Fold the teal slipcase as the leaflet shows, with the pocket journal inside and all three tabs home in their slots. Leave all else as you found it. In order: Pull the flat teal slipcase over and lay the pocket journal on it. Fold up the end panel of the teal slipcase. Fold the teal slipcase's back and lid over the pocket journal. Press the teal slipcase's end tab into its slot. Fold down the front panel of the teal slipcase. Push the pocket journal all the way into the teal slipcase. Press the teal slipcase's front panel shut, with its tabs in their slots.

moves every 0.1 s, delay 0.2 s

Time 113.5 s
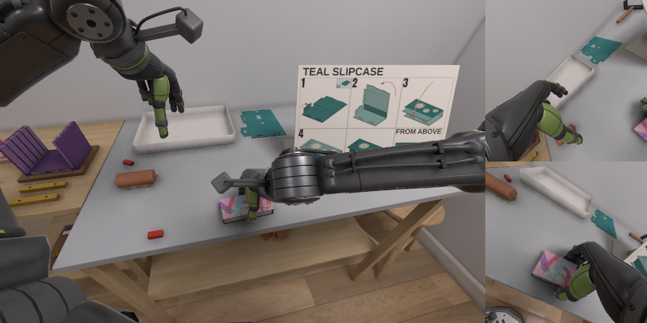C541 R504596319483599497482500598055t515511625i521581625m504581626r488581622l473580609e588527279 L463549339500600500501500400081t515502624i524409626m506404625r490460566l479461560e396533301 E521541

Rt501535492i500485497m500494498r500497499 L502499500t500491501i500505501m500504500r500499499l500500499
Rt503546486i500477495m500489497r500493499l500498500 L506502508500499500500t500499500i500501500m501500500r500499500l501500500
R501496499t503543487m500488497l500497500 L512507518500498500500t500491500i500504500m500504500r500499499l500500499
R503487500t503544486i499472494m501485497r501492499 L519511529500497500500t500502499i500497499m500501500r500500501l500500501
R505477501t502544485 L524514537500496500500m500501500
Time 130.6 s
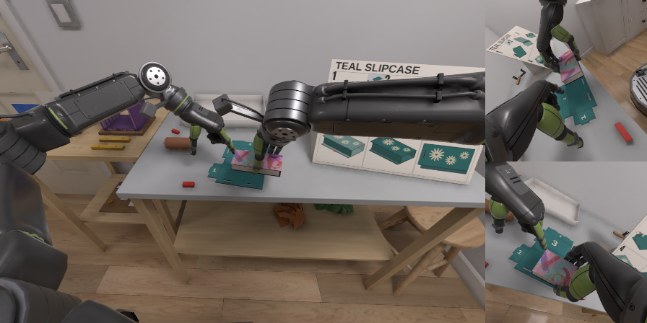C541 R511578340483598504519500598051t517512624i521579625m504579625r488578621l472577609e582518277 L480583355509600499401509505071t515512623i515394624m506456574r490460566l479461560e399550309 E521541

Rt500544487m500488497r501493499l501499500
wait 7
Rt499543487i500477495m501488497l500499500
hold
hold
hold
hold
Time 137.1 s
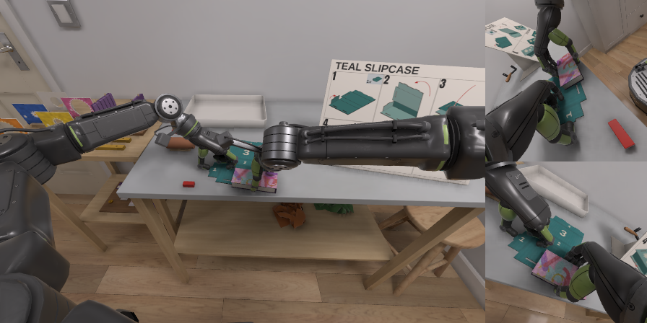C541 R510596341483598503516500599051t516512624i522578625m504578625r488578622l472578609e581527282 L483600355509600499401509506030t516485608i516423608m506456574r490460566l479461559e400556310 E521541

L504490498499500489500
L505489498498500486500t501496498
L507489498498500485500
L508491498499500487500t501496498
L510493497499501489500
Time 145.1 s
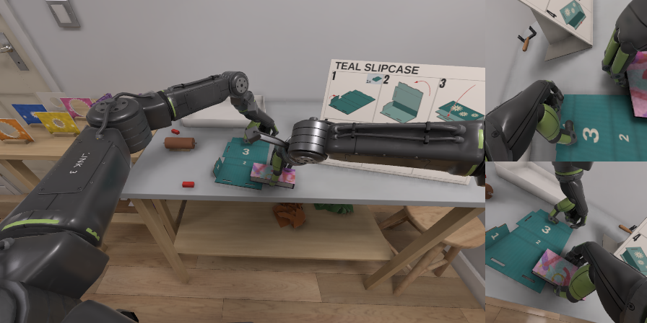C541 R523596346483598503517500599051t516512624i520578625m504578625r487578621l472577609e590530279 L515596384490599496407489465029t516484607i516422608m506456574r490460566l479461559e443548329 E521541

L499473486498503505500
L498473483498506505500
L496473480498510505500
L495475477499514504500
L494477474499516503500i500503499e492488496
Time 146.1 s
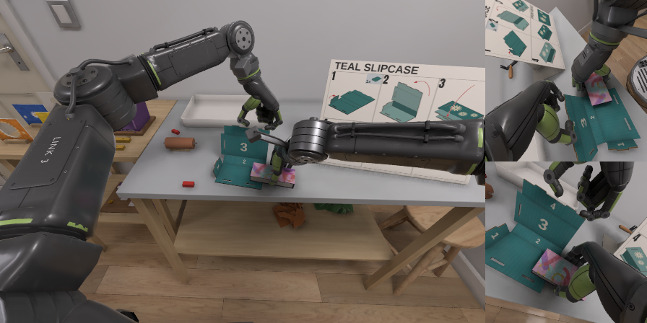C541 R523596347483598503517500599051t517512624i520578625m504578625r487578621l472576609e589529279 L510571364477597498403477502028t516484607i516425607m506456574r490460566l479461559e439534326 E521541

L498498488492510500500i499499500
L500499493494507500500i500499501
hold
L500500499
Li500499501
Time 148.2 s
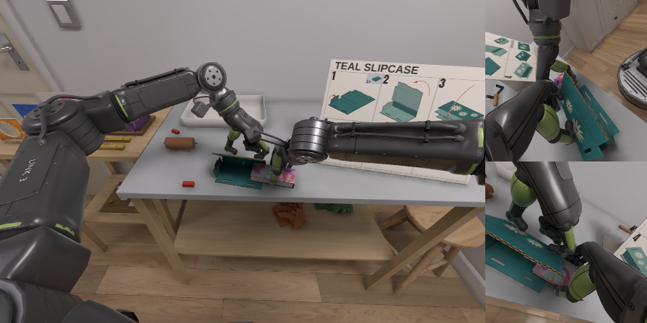C541 R523596347483598503516499599051t517512624i520578625m504578625r487578621l472576609e590529279 L502587353494600502403494525029t516484607i516422607m506456574r490460566l479461559e420547323 E521541

L470504508498498496500
L473504508497499493500e480506488
L479505507496499489500i500502501
L485505505496499486500
L492506503496500484500
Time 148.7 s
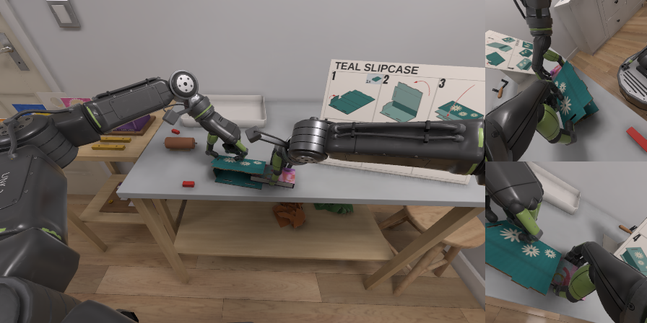C541 R523596347483598503516500599051t517512624i520578625m504578625r487578621l472576609e590529279 L487590355505600499403505523029t516483607i516422607m506456574r490460566l479461559e406552315 E521541

L496506502496500484500
L499506502496500485500
L502505501497500488500
L506504499498500492500i500503500
L508503498499500496500
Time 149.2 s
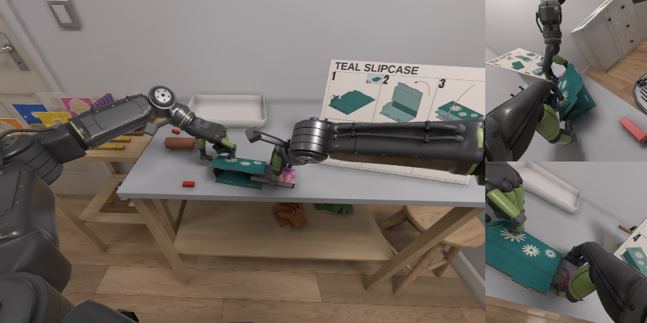C541 R523596347483598503517499599051t517512624i520578625m504578625r487578621l472576609e590529279 L485592356533594492408534521029t516483607i516422608m506456574r490460566l479461559e401559311 E521541

hold
Li500499501
Li500498501
hold
L503502499i499497501
L506504497
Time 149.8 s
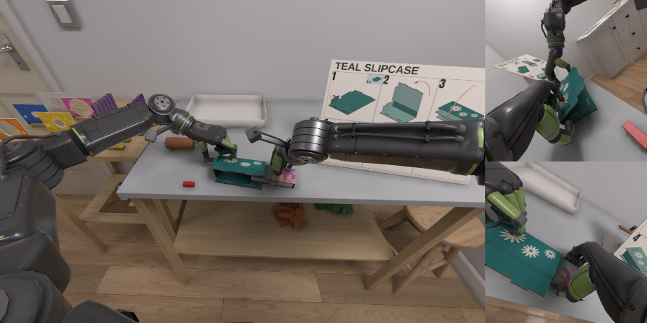C541 R524596347483598503517500599051t517512624i520578625m504578625r487578621l472576609e590529279 L487593355538592491410539520028t516483607i516425607m506456574r490460566l479461559e401560311 E521541

L507506496i499497501
L505507497
L504506498
Lt501500500
L504503500
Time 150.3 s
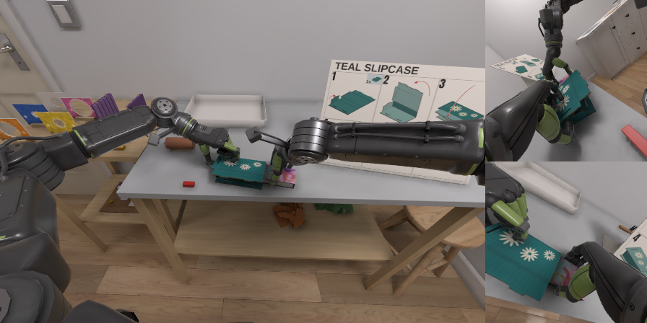C541 R524596347483598503517499599051t517512624i520578625m504578625r487578621l472576609e590529279 L489595354539592492410540520029t516483607i516422607m506456574r490460566l479461559e401561311 E521541

L505503500i500499502
L506502499
L506502499500500501500
L506503499
L506502499t499498500i500502501
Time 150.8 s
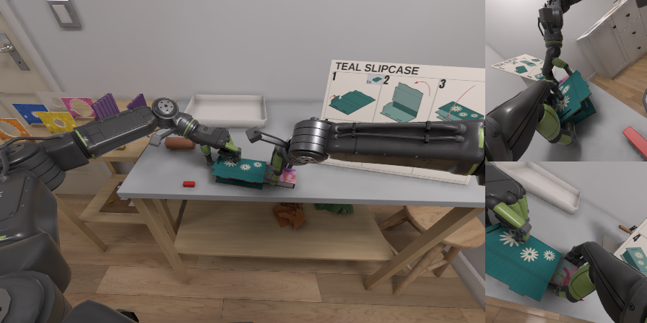C541 R524596347483598503517500599051t517512624i520578625m504578625r487578621l472576609e590529279 L490595354539592492410539520031t517485607i516421607m506456574r490460566l479461559e401561311 E521541

Lt499494499i500505499m500500498r500500498l500500499
L505501499t500491498i501508498m500500497r500500497l500500497
Lt500490498i501509498m500500497
L504500499t500493498i501505499m500500497r500500497
Lt500496499i500501501m500500497r500500497l500500498
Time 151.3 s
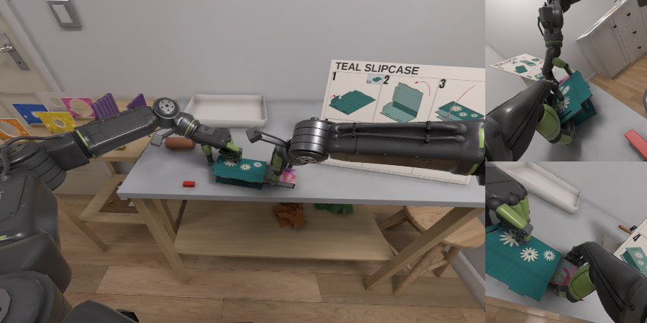C541 R524596347483598503517500599051t517512624i520578625m504578625r487578621l472576609e590529279 L490595354538592492410539520028t516484607i516425606m506456572r490460563l479461557e402561311 E521541

L504499499m500500497l500500498
Lt500497499i500499501m500500497r500500497l500499498
Li500498501m500500497r500499498l500499498
Lt500498499m500500499l500499499
L504500499500500500500t500499499i500498501m500500501r499499501l500500501
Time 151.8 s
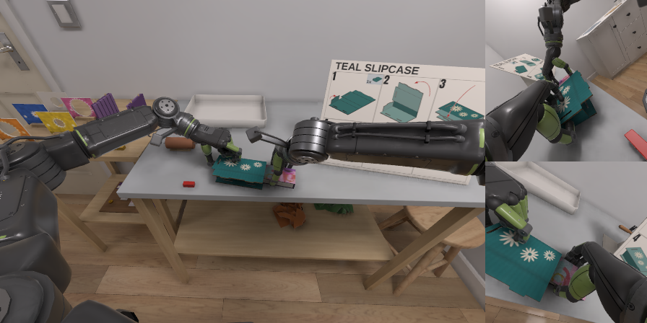C541 R524596347483598503517500599051t517512624i520578625m504578625r487578621l472576609e590529279 L490594353538592492410539520028t516484608i517426606m506456568r490460560l479460554e402561311 E521541

Lm500500502
Lm500500503r500500503l501501502
L504500500t500497499i500500501m500500501r500500501
L503502501m500500499r500500499l501500500
L503504502m500500498l500499498e502498502
L502505502m500500498
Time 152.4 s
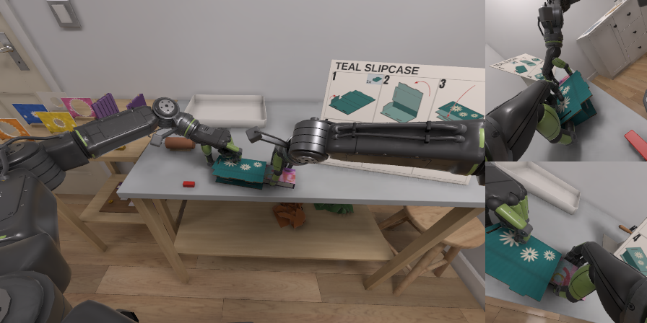C541 R524596347483598503517500599051t517512624i520578625m504578625r487578621l472576609e590529279 L490595353538592492410539520029t516484608i517425606m506456569r490459562l479460556e402561311 E521541

L502505503
L501507504t499499500i499500501
L501506504m500500501r500500501l500501501
Li499499501m500500502
Lt500499499i500501501m500500503r500500502l501501502
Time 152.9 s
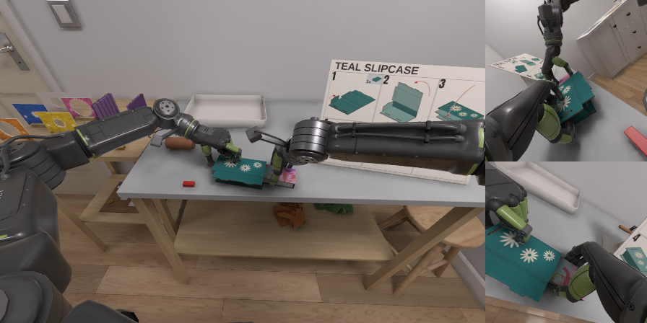C541 R524596347483598503517499599051t517512624i520579625m504578625r487578621l472576609e590529279 L490596354539592492410539520028t516483607i517423606m506456567r490459560l478459554e402561311 E521541

Lr500500502l501500502
Lm500500502r500500502
L500501502t500500502i499501503r500500502l500500501
R501511499 L497495501t502503509i499497511m500500502l500500502
R501512499 L495489501500498502500t500511516i498489517m500500503r500500502
L496488500499493503500t499515515i499488515m500500503r500500502l500500502
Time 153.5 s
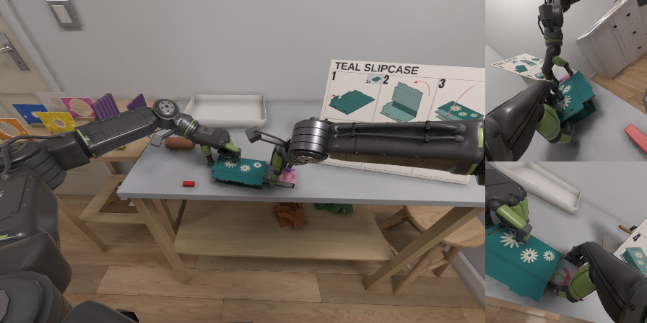C541 R523596347483598503517499599051t517512624i520578625m504578625r487578621l472576609e590529279 L489595355539592492410539520028t516483609i516422610m506456571r490459563l479460557e401560311 E521541

L498488499497487505500t500513509i500492508
L499487499496481507500t500507503i501495503r500501501
L499487498495477509500t499503501r500501501
L498486497495474510500i500498500l501501501
L499486497494471510500
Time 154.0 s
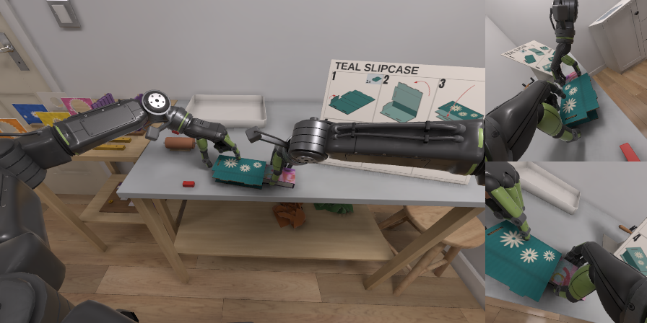C541 R524596347483598504517499599051t517512624i520578625m504578625r487578621l472576609e590529279 L487588354530595496405530492052t516499625i515408626m506456574r490460566l478460559e396555306 E521541

L501489498492470508500
L504494499491470506500e499488498
L506498499491470503500e501489500
L508501499491470501500
L508503499490469500500
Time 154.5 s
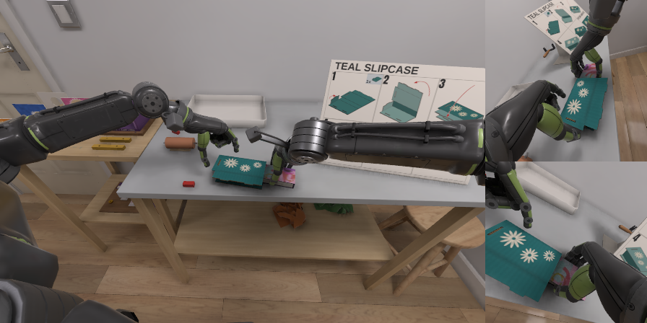C541 R524596347483598504517499599051t517512624i520578625m504578625r487578621l472576609e590529279 L487584352521598495421514440052t515499625i515407625m506456574r490460566l479461560e393549303 E521541

L507502500490470500500
L507501500492473501500
L507502500493477501500
L505503500494481500500
L503506500496487500500
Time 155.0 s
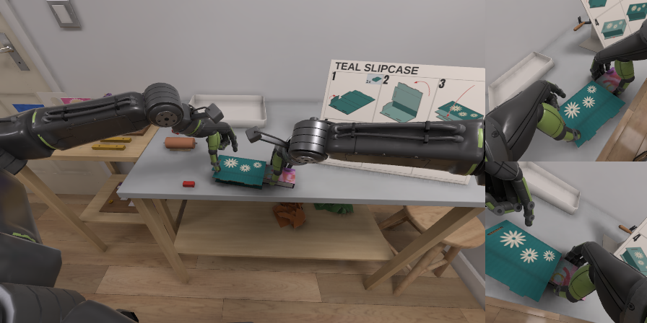C541 R523596347483598504517499599051t517512624i520578625m504578625r487578621l472576609e590529279 L490585351524597491457502410052t515499625i515407625m506456574r490460566l479461560e396547306 E521541

L502511499500493500500
L501515499503497499500
L500516499505498498500
L500515498506498499500
L501517497507499499500t500498500
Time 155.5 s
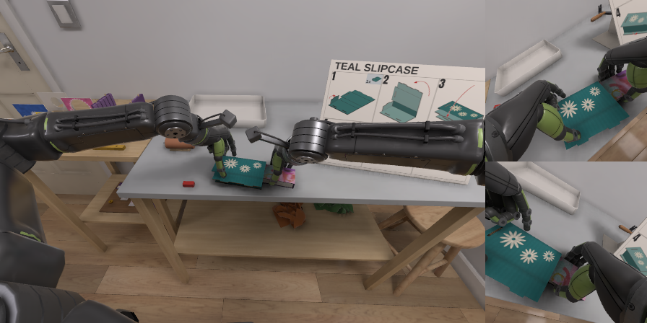C541 R523596347483598504517499599051t517512624i520578625m504578625r487578621l472576609e590529279 L491590351527596494474501404054t515501625i515407625m506456574r490460566l479461560e398548309 E521541

L501515498506499499500
L500511499503499499500t499494501i500505501
Lt498489501i500510501m500500498r500499498l500499498
Lm500500497r500500497l500500497
Lt498490501m500500497
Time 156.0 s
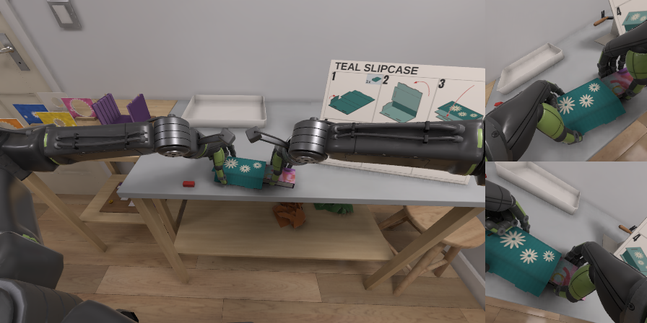C541 R523596347483598504517499599051t517512624i520578625m504578625r487578621l472576609e590529280 L491594350530595503476510403057t517503624i515405625m506456574r490460566l479461560e396551307 E521541

Lt498490501i500511501m500500497r500500497l500500497
Lt499489501i501512501m500500497r500500497
Lt499488501i501513501m500500497l501499498
L501505501t499486501i501514501r500499498l500499498
L501505501501500500500t499485501i501515501l500499499
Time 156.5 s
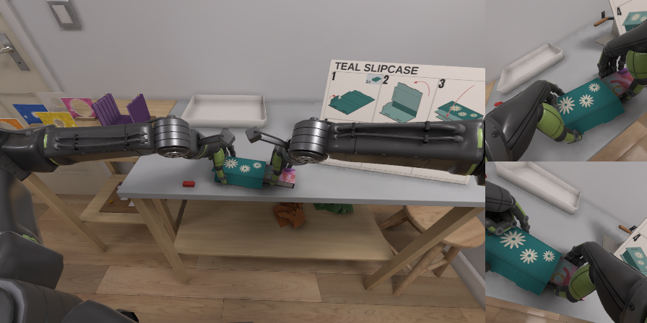C541 R523596347483598504517499599051t517512624i520578625m504578625r487578621l472576609e590529280 L491594350530595503476510403056t516502624i515406625m506456569r490460561l479461556e396551307 E521541

Lt499484501i501516501
Lt499484501i501517501
Lt499482500i500519500m500500499
Lt499480500i500520500r499499499
Lt500479500i501522500l500500499
L500504501499501501500
L500503501497501502500t500477500i502524499m500499499r500499499e501495501
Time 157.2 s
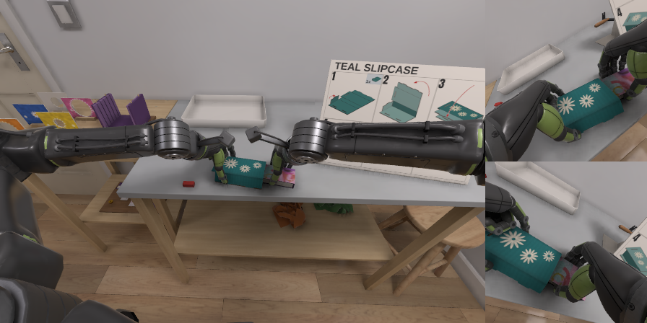C541 R523596347483598504517499599051t517512624i520578625m504578625r487578621l472576609e590529280 L491594351530595504477512403052t516500624i515408625m506456567r490458559l478459554e396551307 E521541

L501502501495501502500t499476500i501525499
L501501501494502502500t499475500i501526499m500500498r500500499l501499499
L501501500495502502500t500474499i502527499r500500499
Lt500474499i503528499
Lt500473498i503529498m500499499r500499499l500500499
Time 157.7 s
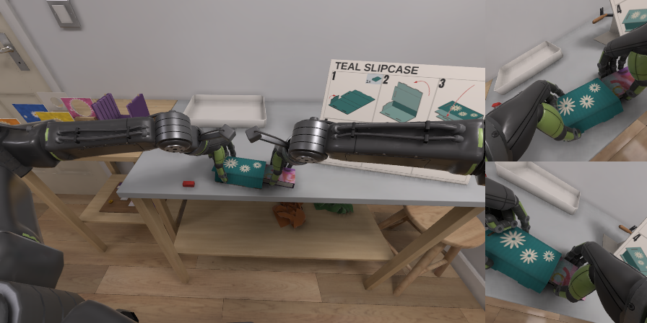C541 R523596347483598504517499599051t517512624i520578625m504578625r487578621l472576609e590529279 L491594351528596498475505403050t516498625i515409625m506456565r490458558l479459553e397549308 E521541

Lt499472498i502531497m500499499r500499498
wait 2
L501504499500500500500
L500504499502500499500
L500504499500500500500
L501503500497501501500
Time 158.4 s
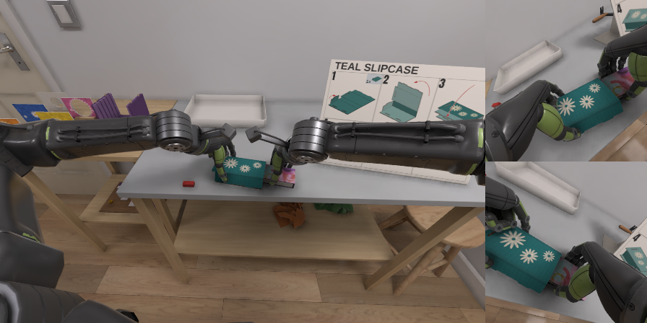C541 R523596347483598504517499599051t517512624i520578625m504578625r487578621l472576609e590529279 L491594351529596499475507403050t516498625i514409625m506455564r490457556l478459552e397549308 E521541

hold
L501503499499501501500
Lt500471498i503531497m500500499l500499499
hold
hold
L500503499501500500500
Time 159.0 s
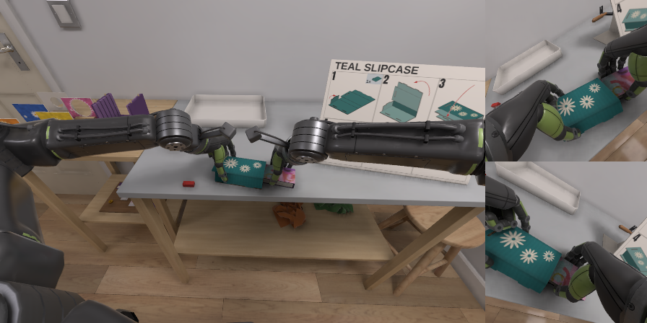C541 R523596347483598504517499599051t517512624i520578625m504578625r487578621l472576609e590529279 L491594351528596497475505403050t516498625i515410625m506455563r490457556l478458551e397549308 E521541

L500503499502500500500
L500503499500500501500
L501502500497501501500
hold
hold
